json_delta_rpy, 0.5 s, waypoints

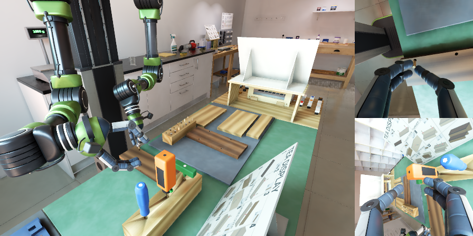R 536 -301 246, 51 68 -53, -3 -61 -80, 41, tips 0 -30 145, 12 28 147, -12 28 147. L 284 -111 58, -8 3 -100, 95 -30 -8, 2, tips 0 10 145, 12 -10 147, -12 -9 146. Base. Camera 847 -538 534, -55 70 -46, 79 61 -1

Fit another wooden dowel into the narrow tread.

{"right": {"position": {"x": -0.1, "y": 0.3, "z": 0.2}, "grip": 0.33, "thumb": {"thumb_x": 0.0, "thumb_y": -0.1, "thumb_z": 0.0}, "index": {"index_x": 0.0, "index_y": 0.3, "index_z": -0.1}, "middle": {"middle_x": 0.0, "middle_y": -0.3, "middle_z": 0.0}}, "left": {"position": {"x": -0.7, "y": -0.2, "z": -13.9}, "rotation": {"roll": 1.5, "pitch": -2.0, "yaw": 0.0}, "grip": 0.01, "thumb": {"thumb_x": 0.0, "thumb_y": -0.2, "thumb_z": -0.6}, "index": {"index_x": 0.0, "index_y": 1.5, "index_z": -0.7}, "middle": {"middle_x": 0.0, "middle_y": -0.1, "middle_z": 0.0}}, "base": {"forward": 0.1, "left": -0.1, "turn_left": 0.0}}
